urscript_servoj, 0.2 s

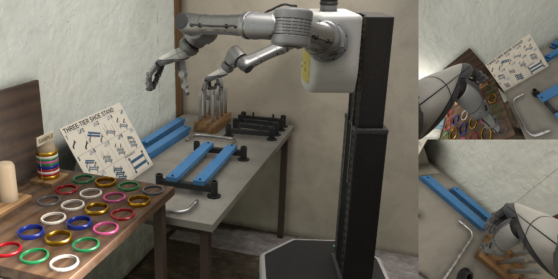R joints -8 80 -19 120 34 -48 60, 501 -518 210, 0 0 -100, 98 -18 0, 32, tips 15 27 134, 26 75 136, 7 75 135, -11 43 71. L joints 72 90 -67 109 -97 50 -151, 595 320 434, 7 -2 -100, -97 25 -7, 104, tips 9 10 133, 25 -112 135, 6 -113 135, -11 -113 131. Torso joints 742. Base. Camera 355 2009 809, 6 -95 -31, -100 -7 0
servoj([-0.1353, 1.4034, -0.3375, 2.0943, 0.5993, -0.8396, 1.0460]) # right
rq_move(177) # right
set_thumb([0.015, 0.027, 0.134]) # right
set_index([0.026, 0.075, 0.136]) # right
set_middle([0.007, 0.075, 0.135]) # right
set_ring([-0.011, 0.043, 0.071]) # right
servoj([1.2615, 1.5696, -1.1655, 1.9074, -1.6959, 0.8716, -2.6421]) # left
rq_move(0) # left
set_thumb([0.009, 0.010, 0.133]) # left
set_index([0.025, -0.112, 0.135]) # left
set_middle([0.006, -0.113, 0.135]) # left
set_ring([-0.011, -0.113, 0.131]) # left
set_torso([0.742])
set_base([0.000, 0.000, 0.0000])

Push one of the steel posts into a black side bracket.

servoj([-0.1740, 1.4844, -0.2975, 2.0081, 0.7133, -0.7248, 0.9719]) # right
set_thumb([0.015, 0.026, 0.134]) # right
set_index([0.026, 0.074, 0.136]) # right
set_middle([0.007, 0.075, 0.136]) # right
set_ring([-0.011, 0.043, 0.072]) # right
servoj([1.2620, 1.5692, -1.1655, 1.9073, -1.6967, 0.8726, -2.6417]) # left
